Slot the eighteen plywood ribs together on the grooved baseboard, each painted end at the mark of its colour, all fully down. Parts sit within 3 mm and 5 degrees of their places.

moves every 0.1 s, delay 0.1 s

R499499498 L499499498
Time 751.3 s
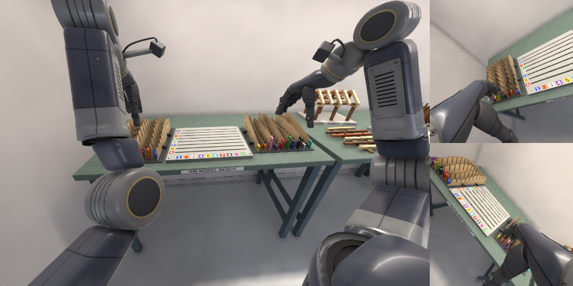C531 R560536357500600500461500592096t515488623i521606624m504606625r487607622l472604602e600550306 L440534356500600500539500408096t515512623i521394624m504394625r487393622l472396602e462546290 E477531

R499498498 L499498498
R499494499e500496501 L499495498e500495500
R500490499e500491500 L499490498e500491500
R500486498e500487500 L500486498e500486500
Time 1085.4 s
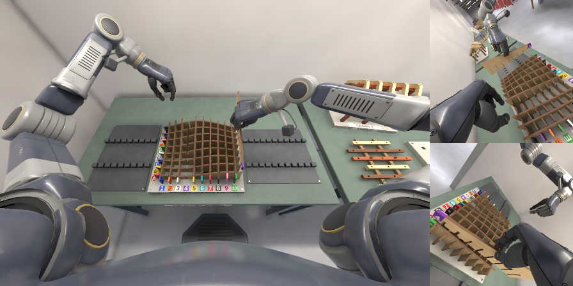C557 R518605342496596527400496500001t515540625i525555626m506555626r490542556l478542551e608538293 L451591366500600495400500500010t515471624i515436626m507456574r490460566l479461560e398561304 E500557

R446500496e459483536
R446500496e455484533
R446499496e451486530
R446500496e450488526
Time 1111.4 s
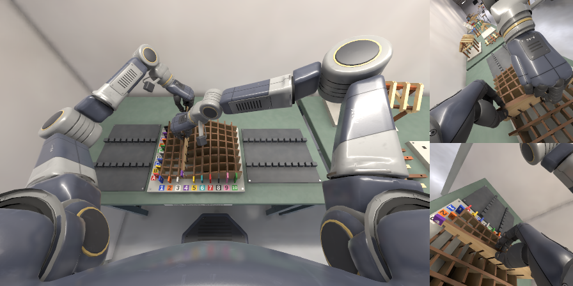C557 R467620340496598520400496503001t514540625i524555626m505555626r490543556l478542551e564537319 L467612367495600492400495502000t516462624i516447625m507455563r490458556l478459551e407571309 E500557

R501508499e499506501 L500510500e502504500
Re499504501 L500504499
hold
hold
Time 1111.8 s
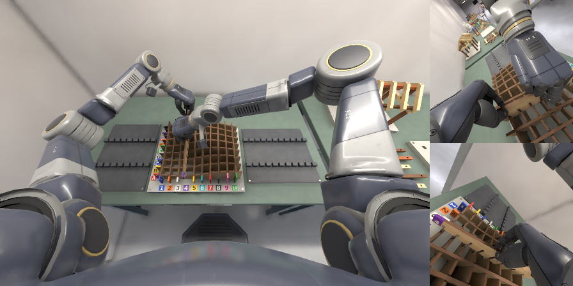C557 R467624340496598520400496503001t514540625i524555626m505555626r490543556l478542551e563539320 L467616367495600492400495503000t516462624i516446625m507455563r490458556l478459551e407572308 E500557

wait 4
R500499499
hold
R500499499
hold
hold
R500500499500500501500 L500501499500500501500
R500501500500499502500 L500503500500500502500
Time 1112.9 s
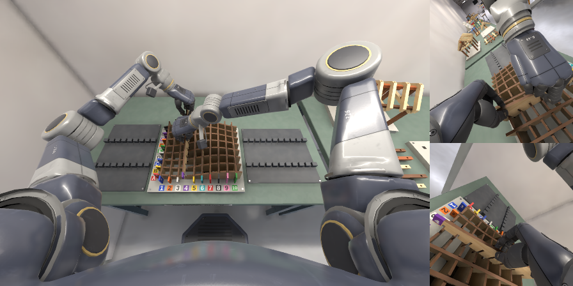C557 R467624340496598520400496503001t514540625i524555626m505555626r490543556l478542551e563539320 L467616367495600493400495502000t515462624i516446625m507455563r490458556l478459551e407572308 E500557

R501502500500499502500 L500505500499500502500
R501504500 L500507500
R501505500 L499507500
R500505499i498490496 L499507500
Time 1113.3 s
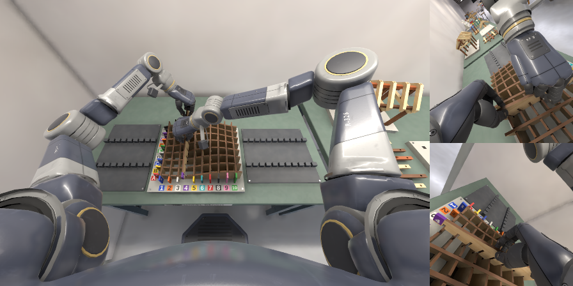C557 R466626340494598519400494502001t515540625i524555626m505555626r490543556l478542551e564542320 L467618367493599492400494502000t515462624i516447625m507455563r490458556l478459551e408573309 E500557

R500505499 L499508500
R500505499 L500508500
R501506500 L500509500
R501499500 L500498500t501480493i503517493r500499500
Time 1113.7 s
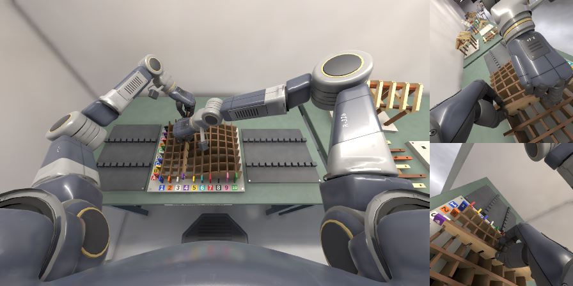C557 R466627341494598520400493502000t515540625i524555626m505555626r490543556l478542551e564543321 L467620368493599492400494503000t516462624i517447625m507455563r490458556l478459551e408574310 E500557

hold
Li503519492
hold
hold
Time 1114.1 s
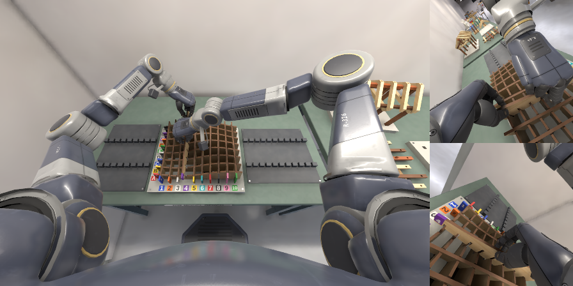C557 R466627340494598519400494502000t515540625i524555626m505555625r490543556l478542551e564543320 L467619367493599491400493502000t516461624i517446626m507455563r490457556l478459551e408573309 E500557

hold
R502498500499499503500 L500497501500498503500
R502495500498498505500 L500495501499497505500
R503494500498498505500 L501494501499497505500
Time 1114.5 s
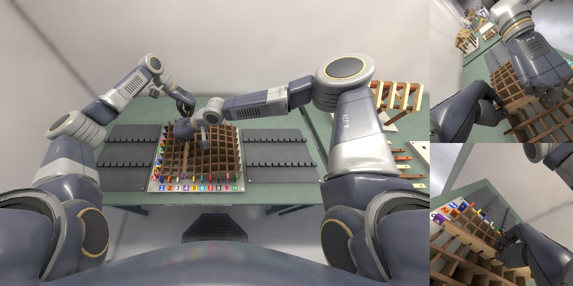C557 R467626340491598518400491501000t515540625i524555626m505555626r490543556l478542551e566545320 L467619367491599491400491501000t515461624i516446626m507455563r490457556l478459551e408573309 E500557

R502493500499498504500t502521491i497489495 L500493501499498504500
R501493499 L500492500
R500493499 L500492499500500501500
R500494498 L500492498
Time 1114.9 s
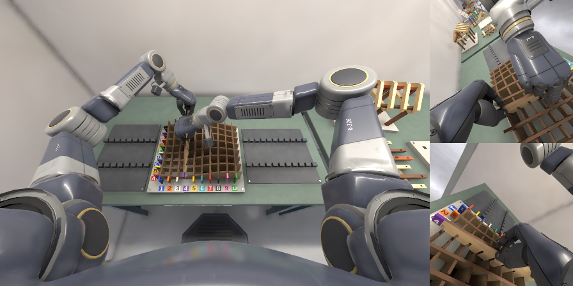C558 R467625340487598516401487499001t515540625i524555625m505555626r490543556l478542551e571550319 L466618367486598489401486499000t515461624i516445626m507455563r490457556l478459551e409571310 E500557

L500493498
L500494498t502483493
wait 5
R500498498
R500499498
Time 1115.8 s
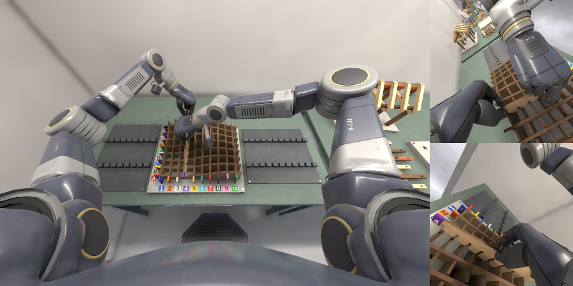C558 R467624340487598516401487499001t515539625i524555625m504555626r490543556l478542551e571550318 L466617367486598489401486499000t515460624i516444626m507455563r490457556l478459551e409570309 E500557

R501500497
R502502498500500500500 Li504522490
hold
hold
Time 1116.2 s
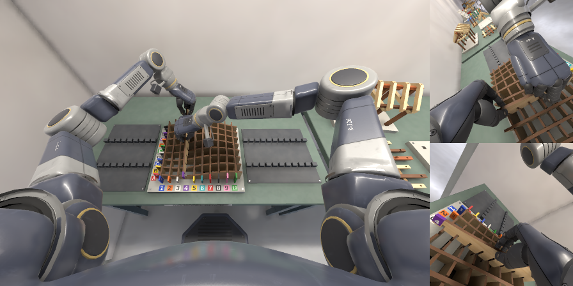C557 R467624340486598517401486499001t514540625i524555625m504555626r490543556l478542551e571550319 L466616368487599489401486499000t515460624i516445626m507455563r490457556l478459551e409570310 E500557

Li503520491
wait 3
L500499499
R500502499 L500502499
R500504499 L500504499
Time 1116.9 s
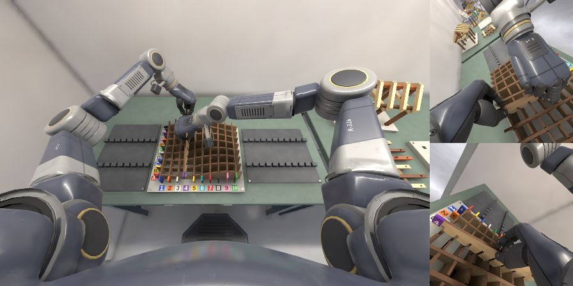C557 R467625340487598516401487499000t514540625i524555625m504555626r490543556l478542551e571551319 L466617368487598489401486499000t515461624i516445626m507455563r490457556l478459551e409571310 E500557

R500505499t501521492m501487493 L500505499
R500506499 L500506500
R500506499 L500507500500500500500
R500506499500500499500m499489494e496501501 L500507500500500499500
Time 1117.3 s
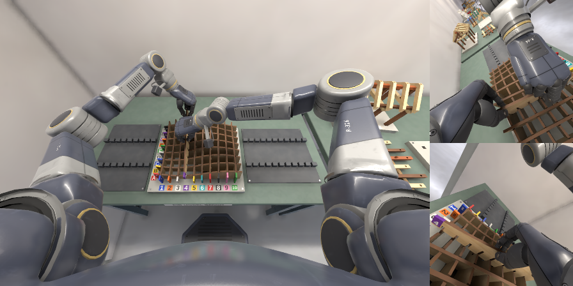C557 R467626341487598517401487499001t514539625i524555625m507555625r490543556l478542551e570552320 L466618368487598489401486499000t515461624i516446626m507455563r490457556l478459551e410571311 E500557

R500506498500500498500e492499502 L500506499500500498500
R499506498500500497500e492498502 L499505499500500498500
R499506499500500497500 L499505499500500497500
R500505499500500497500 L500506500500500497500
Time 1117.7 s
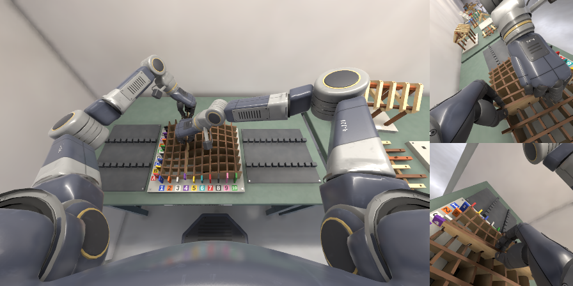C557 R467629340489598516401489499000t514539625i524555625m508555625r490543556l478542551e568551320 L466621368489599489401489499000t515461624i516446626m507455563r490457556l478459551e409573310 E500557

R500506499500500497500 L500506500500500497500
R500506499500500497500 L500506500501500497500
R501506499500500497500 L500506500501500497500
R501506499500500497500t502522491i497490496m498490495 L500506500500500497500
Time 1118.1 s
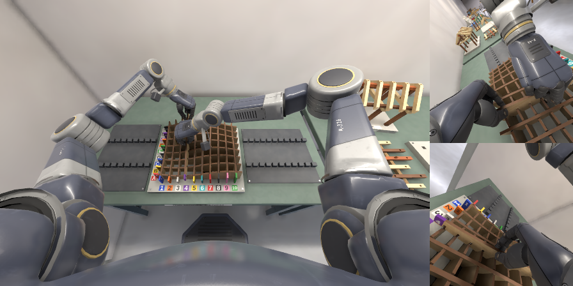C557 R467632340494598516400494499000t514539625i524555625m508555625r490543556l478542551e565550321 L466624368493599489400493499000t515461624i516446626m507455563r490457556l478459551e409576309 E500557

R501506499500500497500 L500506500500500497500
R501506499500500497500 L500506500500500497500
R501504499
hold
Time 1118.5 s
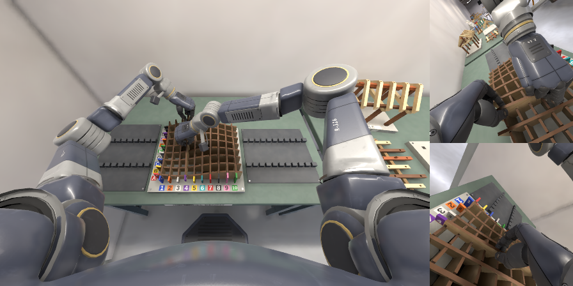C557 R467634340498599516400498499000t514539625i522555625m507555625r490543556l478542551e563550321 L467626368498599489400498499000t515461624i516446626m507455563r490457556l478459551e409578308 E500557

Rt503522491i499491496m498489494
hold
Rt503520492i499491497m499490495
Rt501509497i499496499m500495498 L501500499
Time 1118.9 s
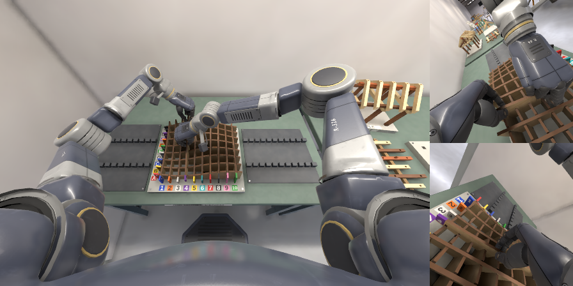C557 R467635340499599516400499499001t514540625i523555625m506555625r490543556l478542551e562550321 L466627368498599489400498499000t515461624i516445626m507455563r490457556l478459551e409579307 E500557

Rt500499500i499500500m501500500
Rt500498500i499502500m501502500
Rt500497500i500503500m501503500
Rt500496500i500504500m500504500
Rt500495500i501505500m500505500r500499502l500499501
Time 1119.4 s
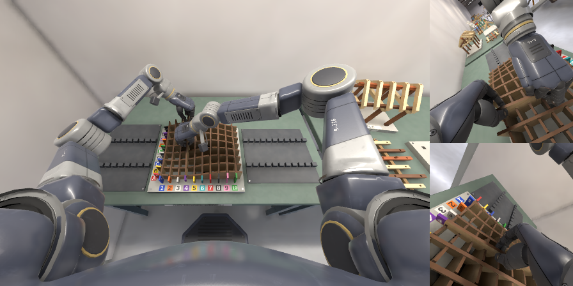C557 R467635340499599516400499499006t514537625i522558626m507558626r490543556l478542551e562550321 L466627368498599489400498499000t515461624i516445626m507455563r490457556l478459551e409579307 E500557

Rt501496500i501503500m499503500r500498506l501498505
R500499499i501500500m500501500r500499504l501499504
Rt501500500r500497504l501498504
Rm500499500r500498504l501499505
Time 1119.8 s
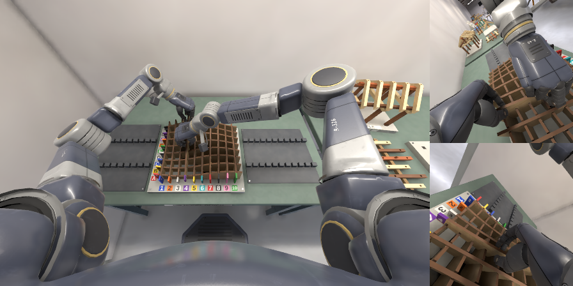C557 R467635340499599516400499499014t515532625i523562625m506562626r490541560l478540554e562550321 L466627368498599489400498499000t515461624i516445626m507455563r490457556l478459551e409579307 E500557

hold
hold
R501490496r500501502
R501483492t500502500i500499500m500499500e499485499
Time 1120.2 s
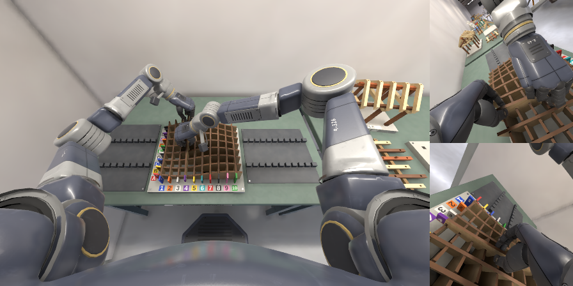C557 R467635340499599516400499499013t515533625i523560625m507561625r490539564l479539559e562550321 L466627368498599489400498499000t515461624i516445626m507455563r490457556l478459551e409579307 E500557

R500490481502500499500t500506498i500498499m500497499r500501501
R500502470503500499500t500504500i500497500m500496500
R501508464503500499500t500505500i500495500m500495500e487484499
R501510464m500495500e494502501
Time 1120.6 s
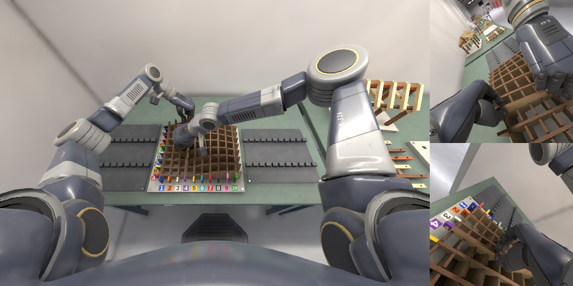C557 R467631333499598519400500499006t515537624i523559625m506558625r490540566l479539559e559539320 L466626368498599489400498499000t515461624i516445626m507455563r490457556l478459551e409579307 E500557

R501511472501501500500t500505500i500495500m500495500e501516503
R501512482502501500500t500504500i500495500m500495500e502520503 L501500500
R501513491t500504498i500498499m500498499e500516502 L500504499
R500512496t501510496i499495498m499495497r500500498l500500498e498514501 L500508499
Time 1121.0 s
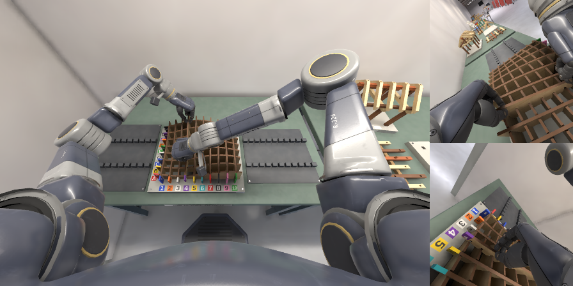C557 R467636322500598522400500500000t515541625i524553626m507552625r490540566l479539559e559544321 L466627368498599489400498499000t515460624i516445626m507455563r490457556l478459551e409579307 E500557

R500511500t501511496i499495498r500500497l501500497e499511501 L500511500e502503500
R501511500t500504499i500498500m500498500e500510501 L500512500e502502500
R501512500r500500497l500500497 L500511500e503503500
R501513500 L501511499e504505500
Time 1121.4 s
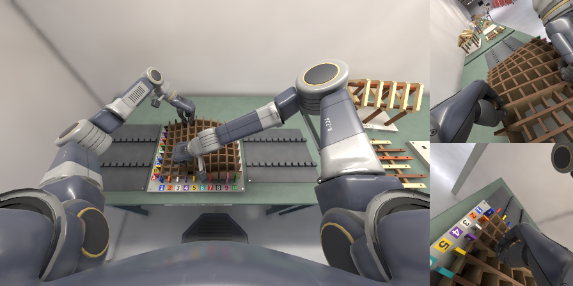C557 R467640321500598522400500500000t515543624i524552625m506551624r490540563l479539557e559549322 L466630368498599489400498499000t515460624i516445626m507455563r490457556l478459551e409580307 E500557

R501509500m500499500r500501498l500501499 L501507500e503503500
R502505500l500501499 L500504500t501487495i503515494e502501500
R503502500t501511496i498496498m500498500 L500502499500500500500t501496498i501505498e501500501
R502499500t501515495i498494498m500496499 L500501499t500501500i499499500
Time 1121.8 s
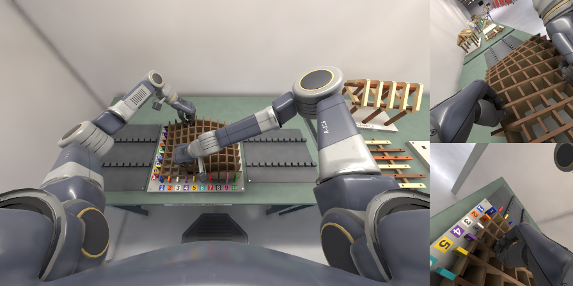C557 R467643321500597523400500499000t515542624i524551625m506549623r490541561l479540555e558552322 L466633368499599489400499499000t515460624i517445626m507455563r490457556l478459551e410581307 E500557

R502495500t501509496i499497498m500499499r500500501l500500501 L500500499t500502500i499498500
R501492500t500500499i500502499m500503500r500500502l500500502 L501498499t500503500i499497500
R501491499t500488501i501510501m500511501r500500504 Lt500504500i500497499
R500492498t500488501i500510501m500511501r500501503l500500502 Lt499505500i499496499m500501505r500502503l500501504
